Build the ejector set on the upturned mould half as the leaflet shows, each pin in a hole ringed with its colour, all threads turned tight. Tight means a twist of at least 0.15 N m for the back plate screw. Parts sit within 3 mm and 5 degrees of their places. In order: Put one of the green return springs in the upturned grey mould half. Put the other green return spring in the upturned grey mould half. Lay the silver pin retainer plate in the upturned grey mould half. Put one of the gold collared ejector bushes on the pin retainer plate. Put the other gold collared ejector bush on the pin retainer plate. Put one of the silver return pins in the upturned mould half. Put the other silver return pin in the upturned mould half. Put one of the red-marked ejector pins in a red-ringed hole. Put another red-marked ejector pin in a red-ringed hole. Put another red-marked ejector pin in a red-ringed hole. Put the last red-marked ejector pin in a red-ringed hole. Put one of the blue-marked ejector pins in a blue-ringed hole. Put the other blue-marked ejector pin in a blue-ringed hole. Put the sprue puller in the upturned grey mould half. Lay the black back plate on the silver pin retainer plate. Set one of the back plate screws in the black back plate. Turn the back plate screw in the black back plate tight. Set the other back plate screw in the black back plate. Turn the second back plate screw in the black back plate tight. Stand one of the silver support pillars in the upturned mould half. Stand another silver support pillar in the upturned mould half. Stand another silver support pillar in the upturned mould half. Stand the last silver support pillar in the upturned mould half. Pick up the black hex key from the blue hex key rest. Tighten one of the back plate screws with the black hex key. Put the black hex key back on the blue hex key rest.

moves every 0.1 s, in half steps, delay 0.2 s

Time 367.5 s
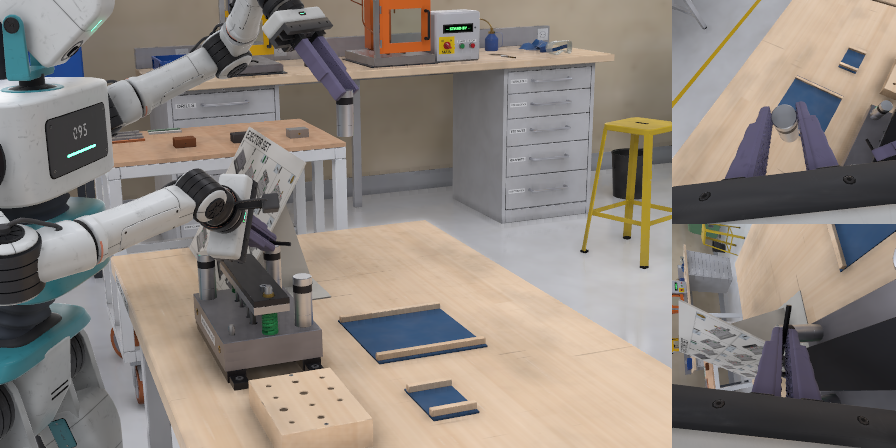C515 R469617653529550581484586452006e396590545 L503560684555574463444500417029e442549768

R500500500
R500502500e500492498
R500502496500510500500e492486492
R498502492500520500500
R496502490500524500500
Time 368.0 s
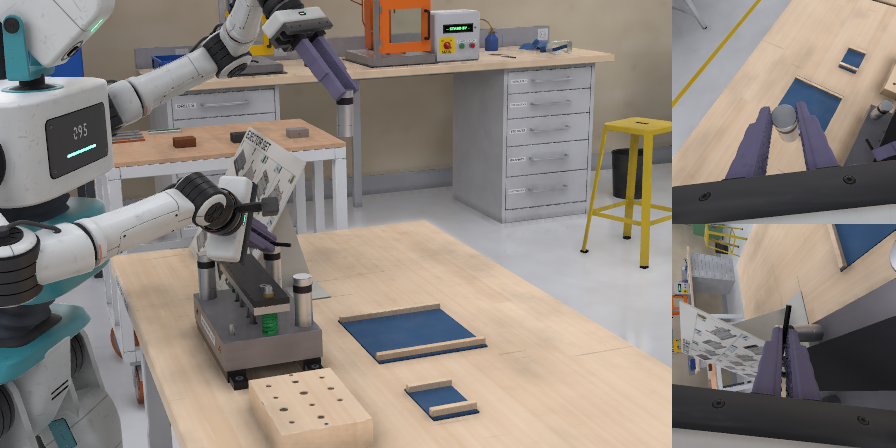C515 R469618653530550582484587453006e396590545 L503560684555574463444500417029e442549768

R496502488500524500500
R494502488500522502500
R494502488500522502500
R492502488500524502500
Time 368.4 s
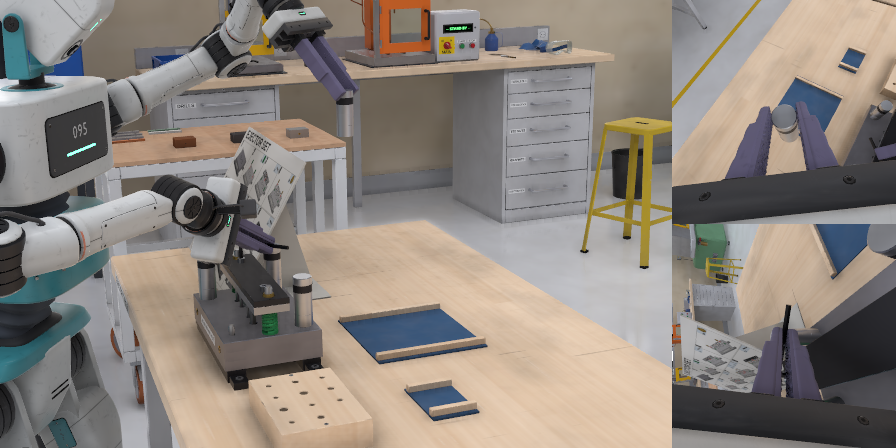C515 R468618651544549575477587457006e391587542 L503560684555574463444500417029e442549768

R492502488500524504500
R492502488500522504500
R492502490500522504500
R494500492500516504500
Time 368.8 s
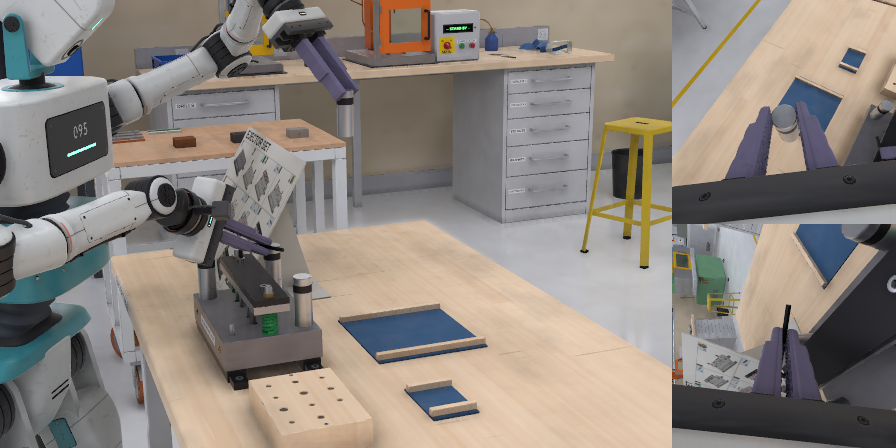C515 R467618649556549567470587461006e389588541 L503560684555574463444500417029e442549768

hold
hold
R498500498502496502500
R500500500502492502500
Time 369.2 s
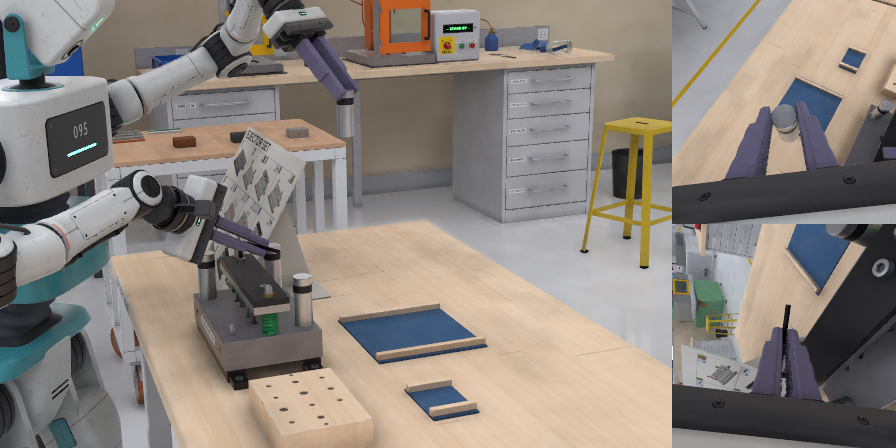C515 R466618648562550560466587464006e389591541 L503560684555574463444500417029e442549768

R500500502500490502500
R500498502500488502500
R500498504500488500500e504480498
R502496504500492500500
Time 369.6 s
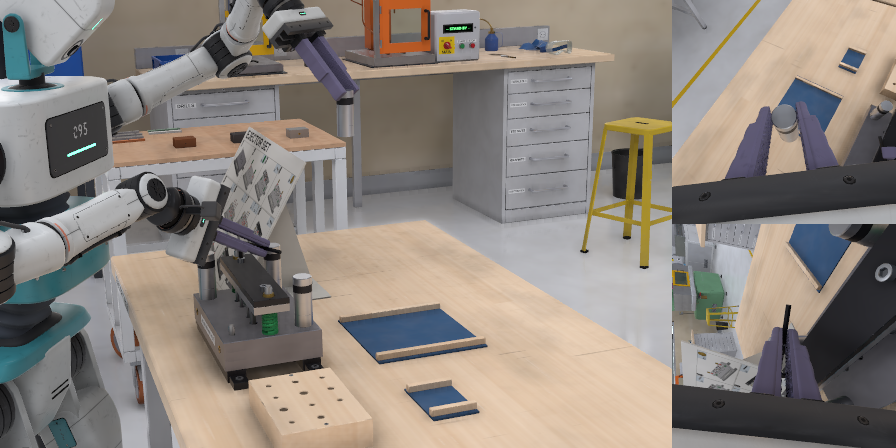C515 R467618648559550564467587463006e389589541 L503560684555574463444500417029e442549768

R500490502500496500500
R500482500
R500468498
R502462494
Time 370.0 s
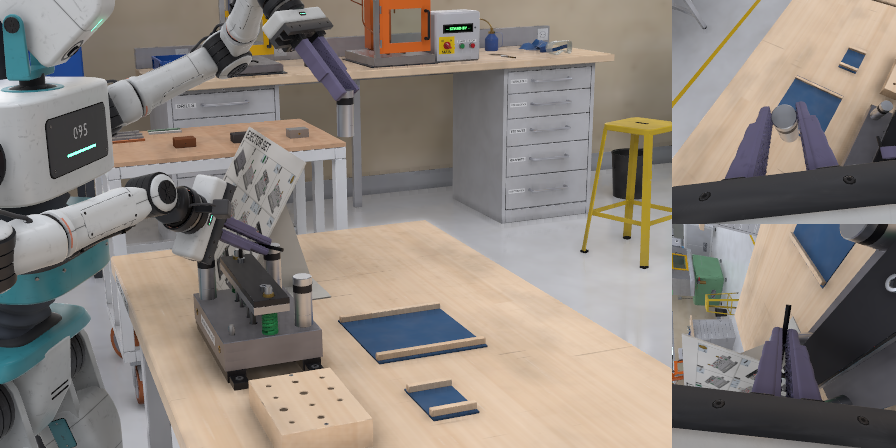C515 R467617649554550568469587461006e389586540 L503560684555574463444500417029e442549768

R513472470496498502500
R525488442492496506500
R531502425494496506500
R533510417496496504500
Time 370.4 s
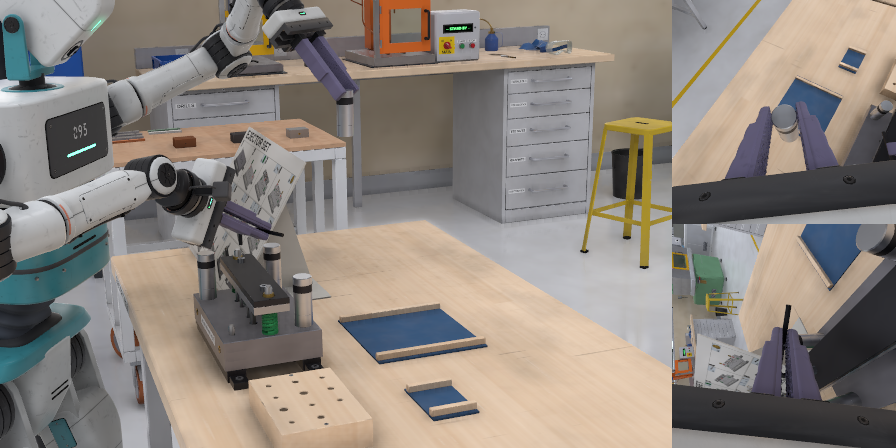C515 R469610644553552567468585459006e388580539 L503560684555574463444500417029e442549768

R528508413500494502500
R524500414504492498500
R521500420506492494500
R519504432506494494500
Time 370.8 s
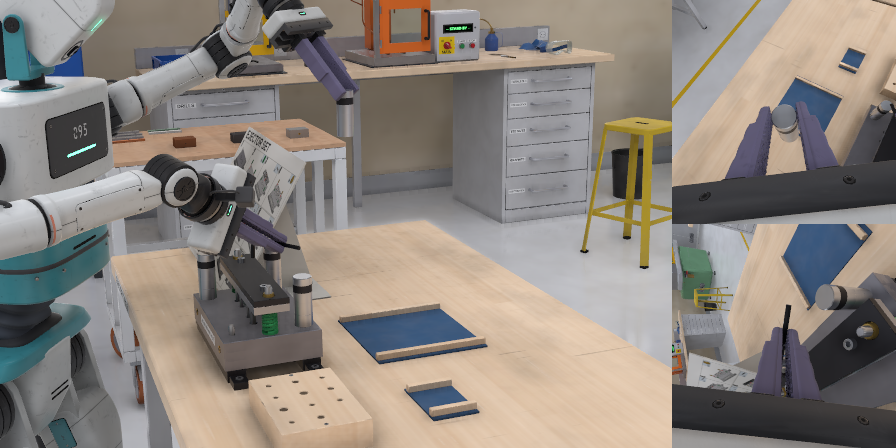C515 R475611628549555568467584456006e383581537 L503560684555574463444500417029e442549768

R511516460504496496500
R504526486
R500518498
R500506500
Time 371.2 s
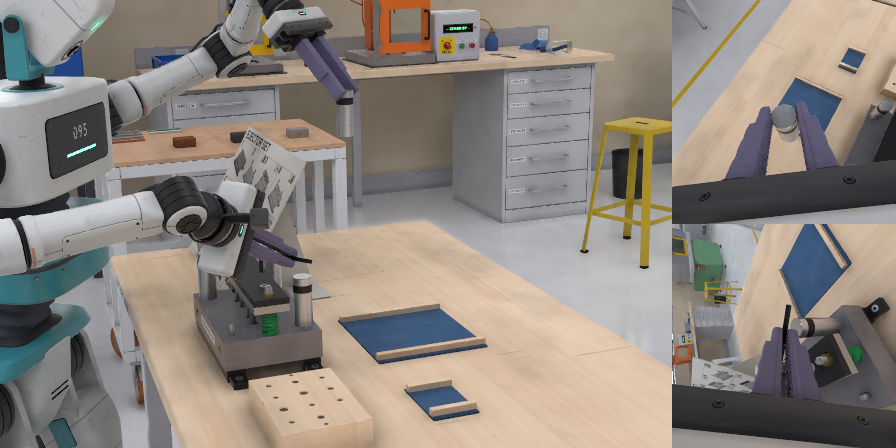C515 R479613614547550572472587458006e378585535 L503560684555574463444500417029e442549768

hold
hold
R500502500504502500500
R500504498506504500500
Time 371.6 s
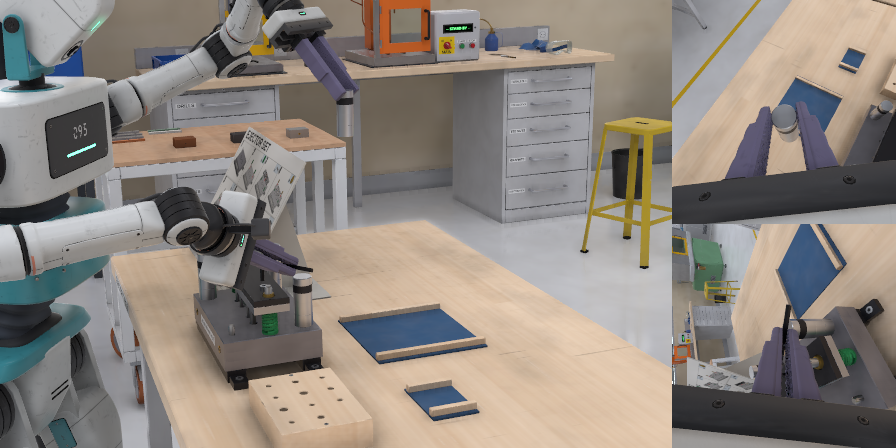C515 R480615613548550572473587458006e378586536 L503560684555574463444500417029e442549768

R500504496508504498500
R500504498508502498500
R500506500508502500500
R502504498506504500500
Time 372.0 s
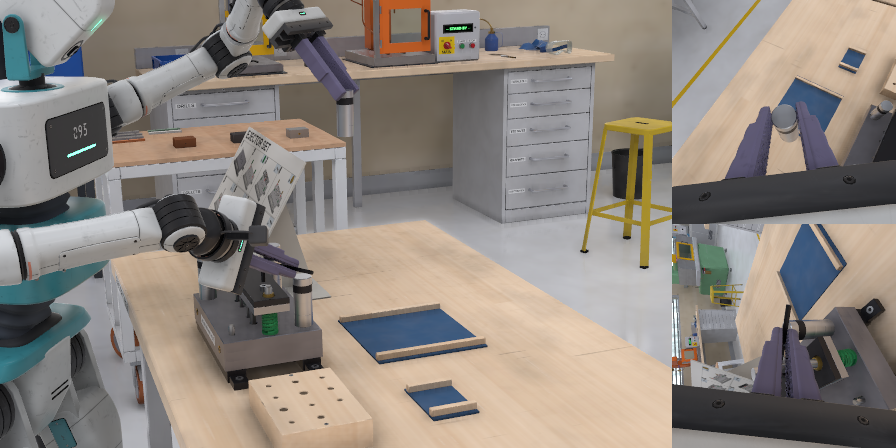C515 R480616613549547573472588462006e377587535 L503560684555574463444500417029e442549768

R500504498
R500504500
hold
R500502498
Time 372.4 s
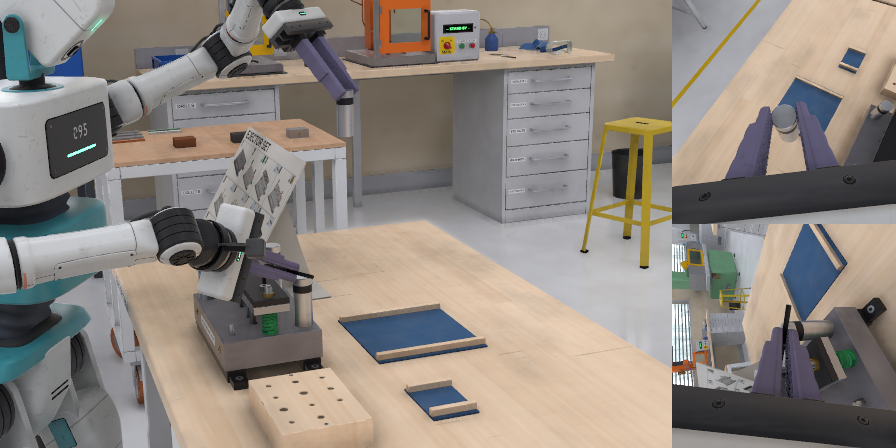C515 R480617613551544574472590467006e375589535 L503560684555574463444500417029e442549768

hold
R498500496
R498502496
hold
